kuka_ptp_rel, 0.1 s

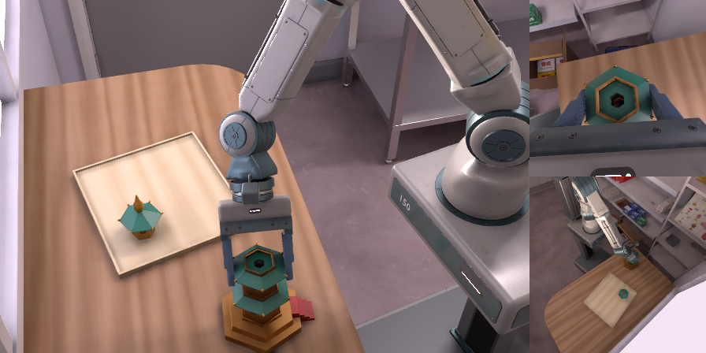R joints 39 31 27 122 43 37 56, 501 11 946, 18 58 -80, 95 -31 -1, 80. Torso joints 541. Camera 758 605 1805, -29 -65 -70, -91 42 -1

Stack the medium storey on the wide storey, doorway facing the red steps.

GRIP(101.8)
